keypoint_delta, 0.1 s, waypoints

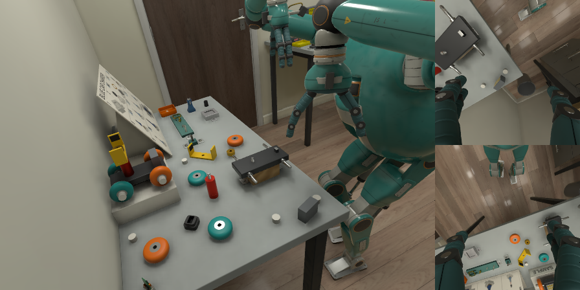R 162 215 796, 0 100 0, 7 0 -100, 126, tips 0 -75 146, 12 74 147, -12 74 147. L 196 310 480, -5 98 -17, 96 0 -28, 126, tips 0 75 145, 12 -74 147, -12 -74 147. Base. Camera 489, -9 54 84, 99 16 0

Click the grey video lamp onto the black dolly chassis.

R498500499501499500501500500 L499500499501500501501501501 B582486584
